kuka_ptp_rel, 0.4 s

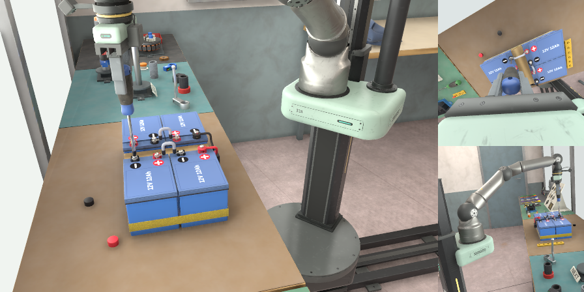R joints -13 59 -74 57 -124 -95 19, 664 -173 1045, 1 0 -100, -86 -51 -1, 31. Torso joints 484. Camera 1133 392 1312, -70 -51 -50, -58 81 -1

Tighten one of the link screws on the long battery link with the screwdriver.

PTP_REL {A1 -1.37, A2 3.09, A3 -6.77, A4 1.07, A5 5.90, A6 -2.45, A7 48.67}
GRIP(1.0)
SET_torso({t1 1.3})
